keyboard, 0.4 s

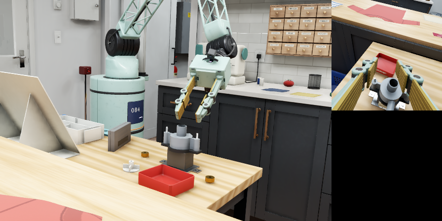R 79 197 1007, -36 53 -77, -91 -3 41, 50. Camera 1196, 1 19 98, 100 -4 0

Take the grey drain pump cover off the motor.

> a13 f18 w25 q4 l1
